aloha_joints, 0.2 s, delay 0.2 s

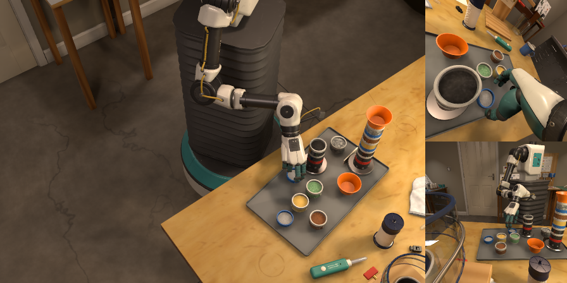R joints -6 22 108 -11 -83 64, 380 -418 809, 0 0 -100, 52 -85 0, 67, tips 15 6 124, 23 88 125, 6 88 125, -10 40 66, -21 39 60. Torso joints 367. Base. Camera 524 -1347 2257, -25 52 -82, 92 39 -3
[-0.098, 0.387, 1.882, -0.194, -1.451, 1.125, 0.70, 0.015, 0.006, 0.124, 0.023, 0.088, 0.125, 0.006, 0.088, 0.125, -0.010, 0.040, 0.066, -0.021, 0.039, 0.060, 0.367, 0.000, 0.000, 0.000]

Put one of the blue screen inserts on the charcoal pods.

[-0.106, 0.346, 1.777, -0.238, -1.339, 1.142, 0.70, 0.015, 0.005, 0.124, 0.023, 0.088, 0.125, 0.006, 0.089, 0.125, -0.010, 0.041, 0.066, -0.021, 0.039, 0.060, 0.367, 0.000, 0.000, 0.001]
